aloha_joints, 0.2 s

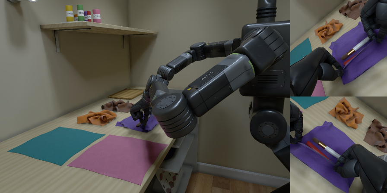R joints 88 31 -107 98 64 -52 75, 477 -53 838, -28 18 -94, 96 15 -25, 0, tips 16 42 124, 17 56 125, 6 44 64, -10 42 57, -22 41 52. L joints 51 39 -66 111 35 -71 59, 471 97 837, -5 -13 -99, -99 16 3, 0, tips 15 -40 125, 16 -53 126, 7 -44 63, -10 -41 57, -22 -41 51. Torso joints 296. Base. Camera 77 939 1191, 40 -89 -24, -91 -41 -2
[0.895, 0.680, -1.148, 1.931, 0.605, -1.234, 1.038, 0.00, 0.015, -0.040, 0.125, 0.016, -0.053, 0.126, 0.007, -0.044, 0.063, -0.010, -0.041, 0.057, -0.022, -0.041, 0.051, 1.528, 0.546, -1.871, 1.717, 1.124, -0.909, 1.303, 0.00, 0.016, 0.042, 0.124, 0.017, 0.056, 0.125, 0.006, 0.044, 0.064, -0.010, 0.042, 0.057, -0.022, 0.041, 0.052, 0.296, 0.000, 0.000, 0.000]

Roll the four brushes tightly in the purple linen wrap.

[0.909, 0.679, -1.140, 1.935, 0.623, -1.249, 1.033, 0.00, 0.017, -0.064, 0.115, 0.021, -0.030, 0.116, 0.007, -0.045, 0.063, -0.011, -0.042, 0.056, -0.021, -0.042, 0.051, 1.541, 0.552, -1.863, 1.724, 1.140, -0.921, 1.295, 0.00, 0.017, 0.063, 0.115, 0.019, 0.038, 0.117, 0.006, 0.045, 0.063, -0.011, 0.043, 0.056, -0.022, 0.042, 0.051, 0.296, 0.000, 0.000, 0.000]
